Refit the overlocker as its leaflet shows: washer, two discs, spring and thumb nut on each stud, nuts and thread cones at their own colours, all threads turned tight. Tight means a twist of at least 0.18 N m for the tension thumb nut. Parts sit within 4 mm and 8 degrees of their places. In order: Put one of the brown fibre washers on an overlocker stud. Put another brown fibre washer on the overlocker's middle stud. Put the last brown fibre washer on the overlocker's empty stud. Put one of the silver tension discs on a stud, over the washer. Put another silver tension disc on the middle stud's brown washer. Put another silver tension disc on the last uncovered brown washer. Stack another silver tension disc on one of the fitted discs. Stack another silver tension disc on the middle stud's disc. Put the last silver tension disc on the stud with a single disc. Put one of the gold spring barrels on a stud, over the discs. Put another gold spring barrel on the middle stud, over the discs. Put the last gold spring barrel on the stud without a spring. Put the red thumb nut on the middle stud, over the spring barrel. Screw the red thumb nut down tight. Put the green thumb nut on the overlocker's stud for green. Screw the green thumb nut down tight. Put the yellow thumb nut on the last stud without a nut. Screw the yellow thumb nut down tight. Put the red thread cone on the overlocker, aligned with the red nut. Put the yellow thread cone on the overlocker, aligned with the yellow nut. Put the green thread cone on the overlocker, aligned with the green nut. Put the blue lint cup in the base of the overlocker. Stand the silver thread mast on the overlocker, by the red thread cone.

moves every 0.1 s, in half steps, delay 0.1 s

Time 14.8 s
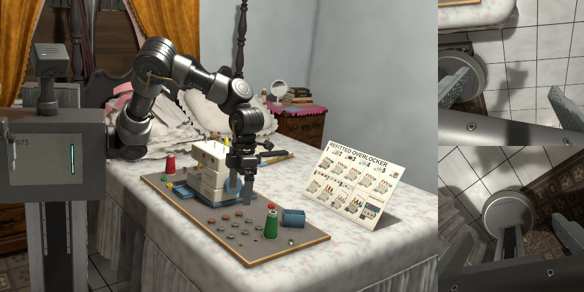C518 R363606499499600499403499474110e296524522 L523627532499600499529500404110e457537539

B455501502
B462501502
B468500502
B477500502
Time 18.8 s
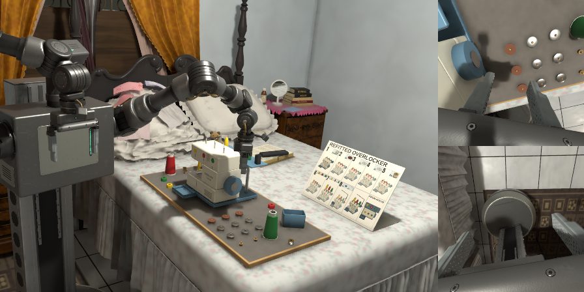C518 R405607533500600500431500427110e338525523 L534660660499600500504500400046e489561624

L503600507498542499500
L502600501499542497500
L500600500501540498500
L498598499500538500500
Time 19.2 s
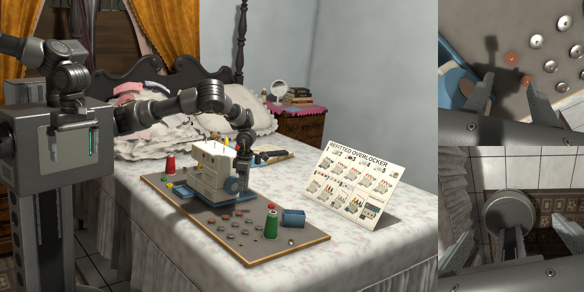C518 R405607534500600500431500427110e338525523 L535683661500600500471500404046e498580623

L498584499500528500500
L500566500500518500500
L500538500
L499516502
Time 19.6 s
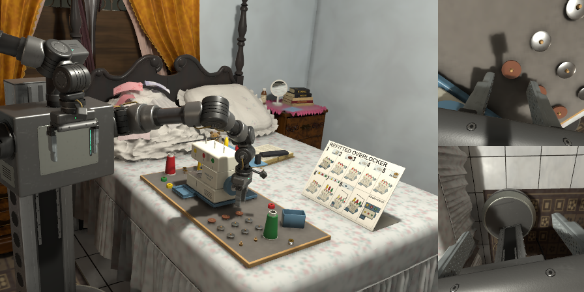C518 R405607534500600500431500427110e338525523 L535696661499600500458500409046e502592622

L498502499499500497500
hold
L500500500
hold
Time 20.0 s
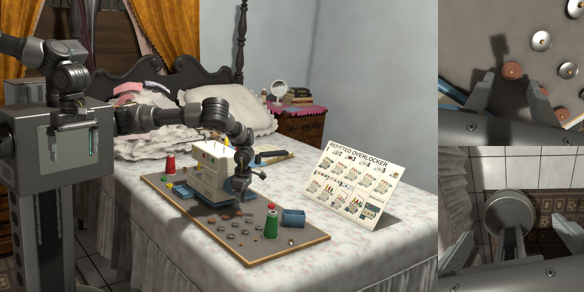C518 R405607534500600500431500427110e338525523 L535696661500600500458500409046e502592622

hold
hold
L501502498
L501504498
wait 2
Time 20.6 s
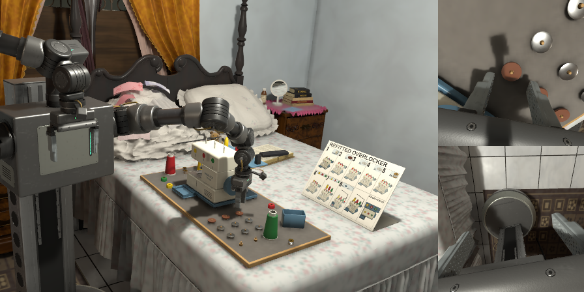C518 R405607534500600500431500427110e338525523 L535696661500600500458500409046e502592622

hold
L500524500500502500500
L498548499e509528508
L498556499499502502500
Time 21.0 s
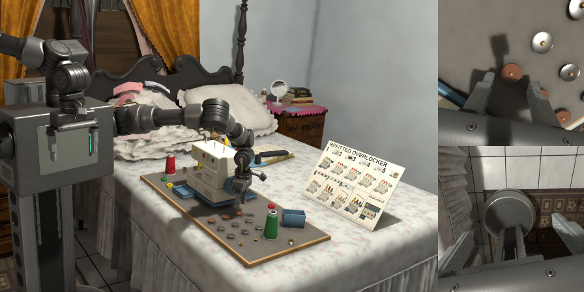C518 R405607533500600500431500427110e338525523 L535701660500600500457500410046e503595623

L500546500
L499526502
L500510500
hold
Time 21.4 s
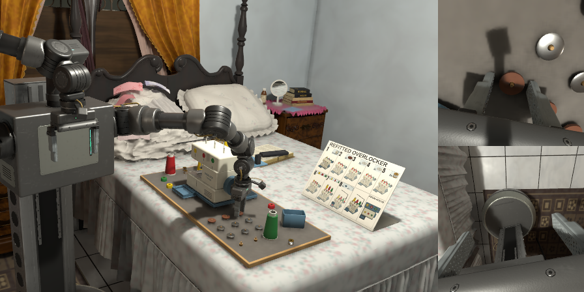C518 R405607534500600500431500427110e338525522 L535707661499600499457499410046e504599624

L500502500500500500460
L500502500500500500460
L500502500500500500460
hold
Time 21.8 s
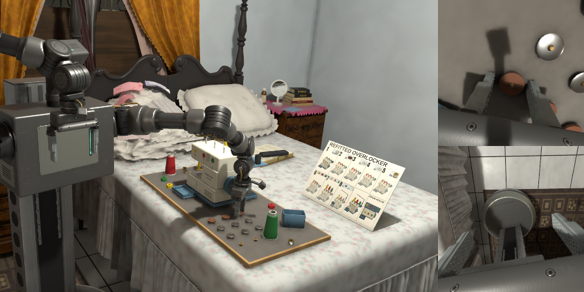C518 R405607534500600500431500427110e338525522 L535707661499600499457499410032e504599624

L498502499500500500468
hold
L500498500
L500482500
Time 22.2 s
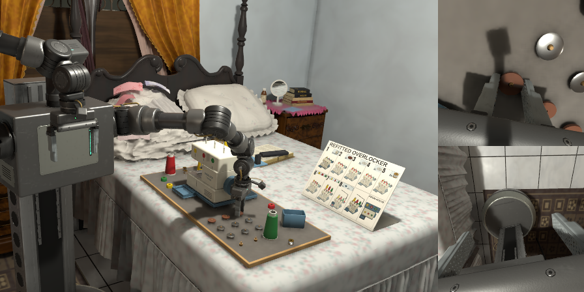C518 R405607534500600500431500427110e338525522 L535706660499600499457499410031e504599624

L500460500
L500432500
L500408500
L500396500
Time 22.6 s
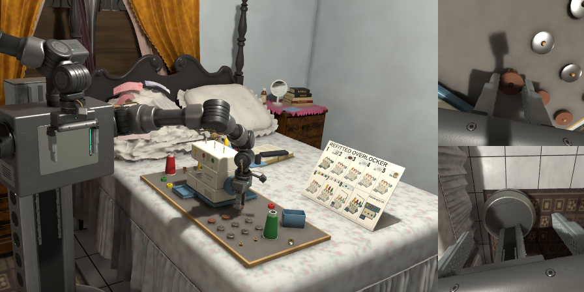C518 R405607534500600500431500427110e338525522 L535696661500600499457499410031e502594623

L499392502e471412497
L498392503e467412502
L495390507e464416502
L489394516e464422507
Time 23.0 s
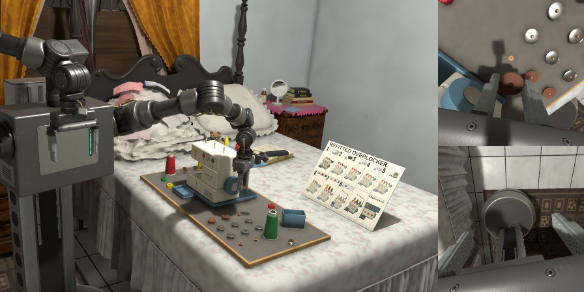C518 R405607534500600500431500427110e338525523 L535671661500600500457500410031e495573622

L483396525e464424514
L475402536e465430520
L467410548500500500500e466434525
L459420559
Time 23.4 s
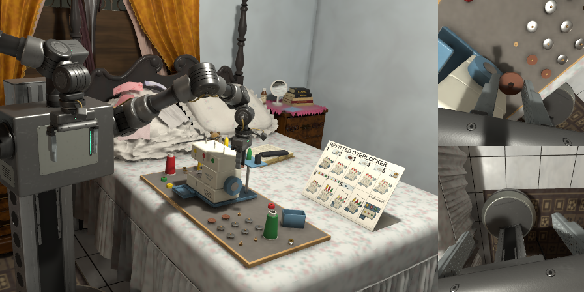C518 R405607534500600500431500427110e338525523 L530651668500600500457500410031e489560626

L453430569
L448442576
L446454582
L443462587
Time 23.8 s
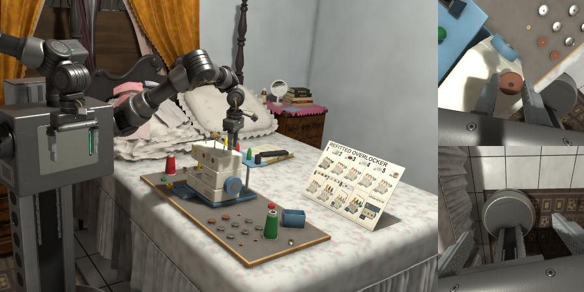C518 R405607534500600500431500427110e338525522 L520638683500600499457500410031e484551633

L442466589
L439470589
L440470587e483474556
L440470587
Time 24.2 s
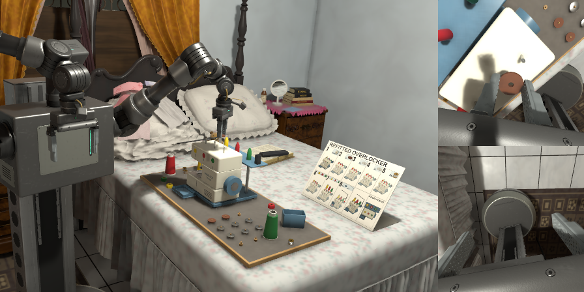C518 R405607534500600500431500427110e338525522 L509632698500600499457499410031e483548641

L440470587
L441476586
L447486578
L465514551
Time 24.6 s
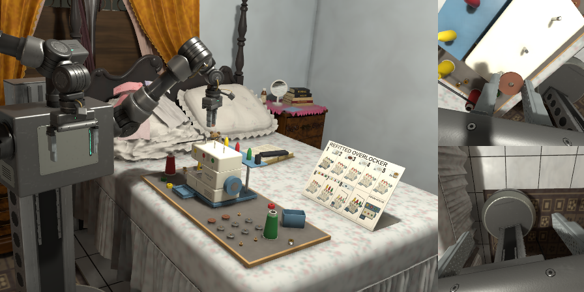C518 R405607534500600500431500427110e338525523 L496626717500600499457499410031e479543657

L486536520
L499534502
L501516498
hold
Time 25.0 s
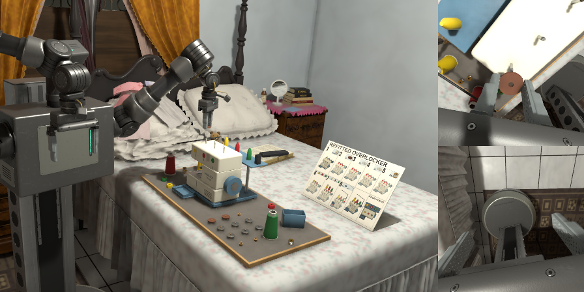C518 R405607534500600500431500427110e338525523 L495631720500600500457499410031e482546659

hold
hold
hold
hold
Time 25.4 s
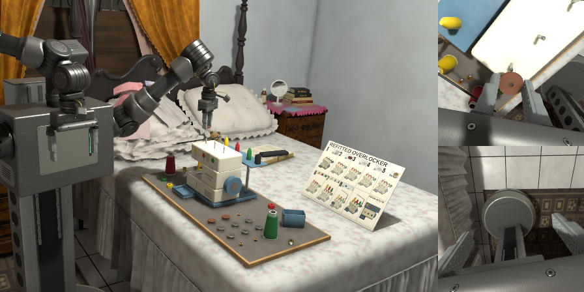C518 R405607534500600500431500427110e338525523 L494631720500600500457500410031e482546659

L501502498
L501502498
hold
hold
L498516499
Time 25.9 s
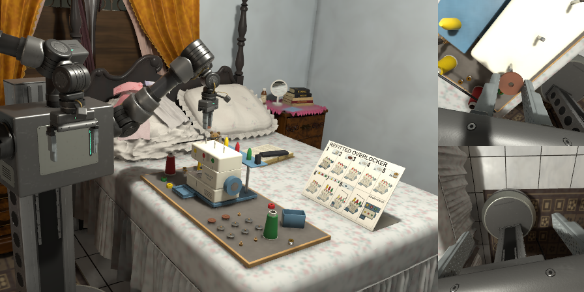C518 R405607534500600500431500427110e338525523 L495631720500600500457500410031e482546659

L497528501
L497542501
L500548500
L500548500
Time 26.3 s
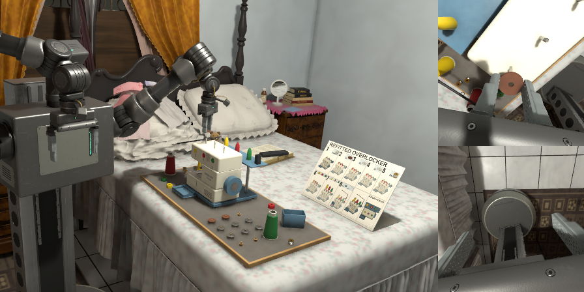C518 R405607534500600500431500427110e338525523 L494638720500600499457499410031e486550660

L500542500
L500538500
L498536499
L498536499e508510506
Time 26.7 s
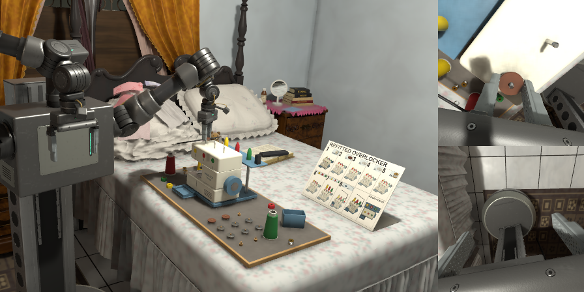C518 R405607534500600500431500427110e338525523 L494645720500600500457499410031e488553661

L500532500
L500520500
hold
hold
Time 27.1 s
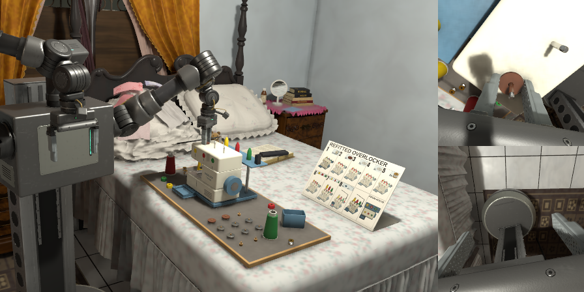C518 R405607534500600500431500427110e338525522 L494650720500600500456500410031e490556662

L500504500499500502515
hold
L501504503
L500504500500500500500
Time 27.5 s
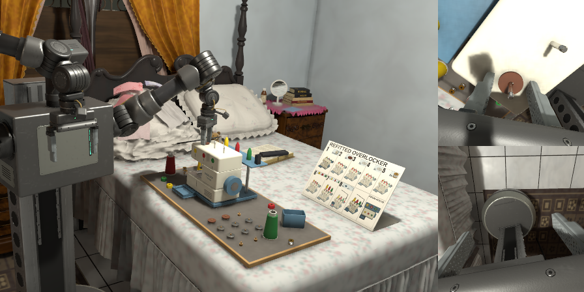C518 R405607533500600500431500427110e338525522 L494650720499600500456499410046e490556662

L500488500
L502460501
L502428497
L503406488
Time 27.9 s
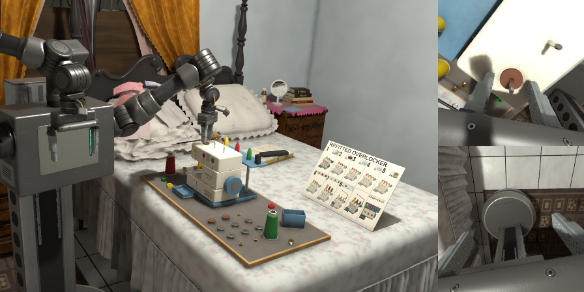C518 R405607534500600500431500427110e338525522 L495642720499600500456499410046e487552660

L509410465
L521438437
L533474413
L538508402
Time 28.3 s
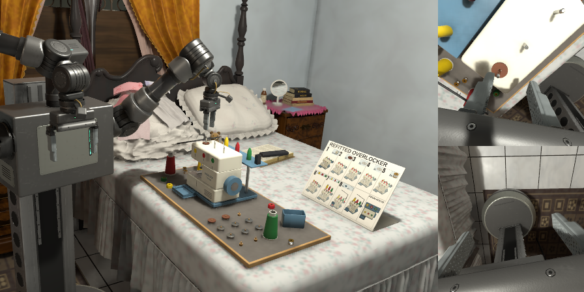C518 R405607534500600500431500427110e338525523 L497629711500600500457500410046e482545653

L538528398e495508419
L538534398
L537534400
L536534398
